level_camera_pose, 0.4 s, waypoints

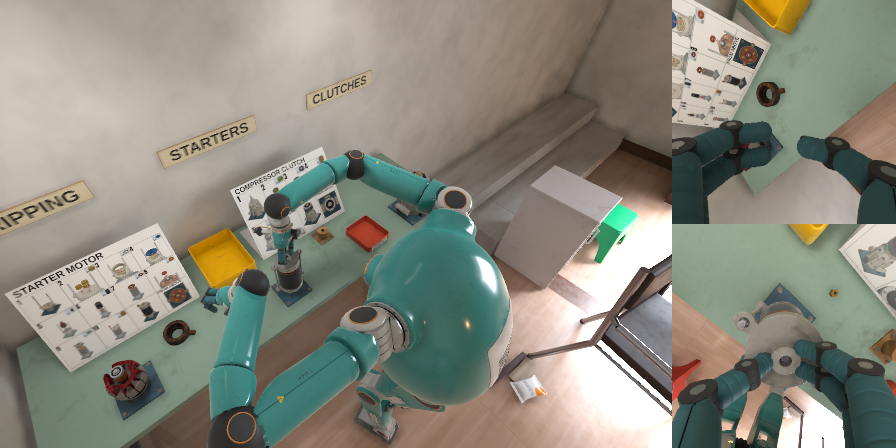R -163 891 685, -1 100 3, 8 -3 100, 18, tips 0 -18 144, 12 17 146, -12 17 146. L -311 845 467, -54 82 19, 80 57 -20, 20, tips 0 19 130, 12 -18 131, -12 -18 131. Base. Camera 1087, 0 73 68, 100 0 0
R459723421499600503508497600018t500500500i500500500m500500500 L422711367446582519580557480020t500500500i500500500m500500500 B500500500

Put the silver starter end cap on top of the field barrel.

R459724421499600503508497600003t500515494i500488496m500489496 Li500499500
